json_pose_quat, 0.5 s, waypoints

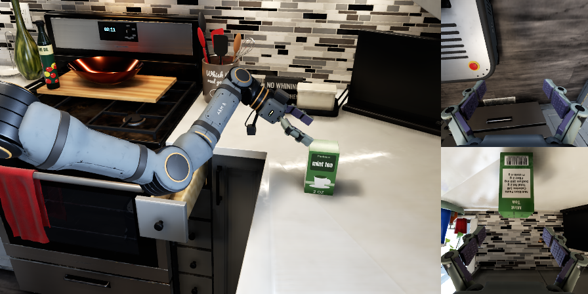R 528 -702 1081, 1 -86 -52, 100 1 1, 106. L 108 279 449, 10 8 -99, 2 100 8, 106. Camera -395 -664 1527, 86 19 -48, 21 -98 0
{"right": {"position": [0.528, -0.702, 1.081], "rotation": [0.352, 0.615, 0.617, -0.343], "gripper": 0.106}, "left": {"position": [0.108, 0.279, 0.449], "rotation": [0.049, 0.014, 0.998, 0.038], "gripper": 0.106}}

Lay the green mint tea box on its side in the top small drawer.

{"right": {"position": [0.538, -0.683, 1.069], "rotation": [0.369, 0.611, 0.582, -0.390]}}
